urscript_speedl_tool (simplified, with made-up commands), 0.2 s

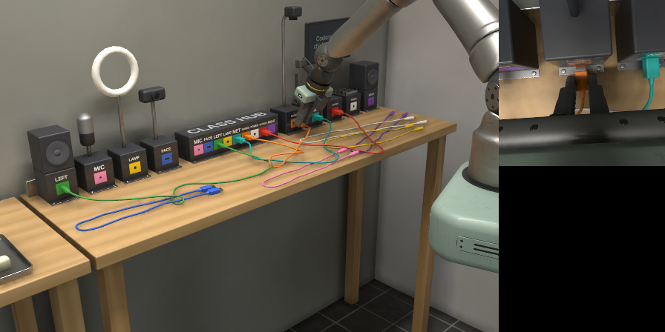R 140 456 1582, -29 89 35, 76 0 65, 15. Camera 497, -1 35 94, 100 3 0

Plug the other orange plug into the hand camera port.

speedl(in_tool([0.034, 0.002, 0.018, -0.02, 0.03, -0.01]), a=5)
rq_move(255)
